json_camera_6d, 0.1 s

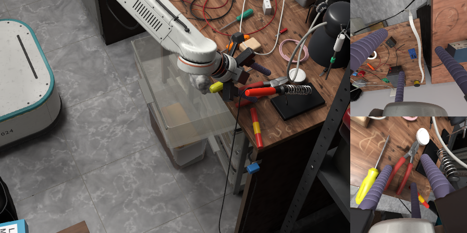R 211 -90 1505, 66 23 72, 68 -59 -44, 74. L -181 -804 1766, 0 54 84, -44 -75 49, 116. Camera 2041, 0 -54 -84
{"right": {"position": [0.211, -0.090, 1.505], "rotation": [-0.326, -0.774, 0.543, 0.679, -0.591, -0.436], "gripper": 0.074}, "left": {"position": [-0.181, -0.804, 1.766], "rotation": [-0.899, 0.368, -0.239, -0.439, -0.754, 0.488], "gripper": 0.116}}

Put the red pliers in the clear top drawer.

{"right": {"position": [0.216, -0.089, 1.509], "rotation": [-0.317, -0.777, 0.543, 0.682, -0.585, -0.439], "gripper": 0.074}, "left": {"position": [-0.181, -0.804, 1.767], "rotation": [-0.899, 0.368, -0.239, -0.439, -0.754, 0.489], "gripper": 0.116}}
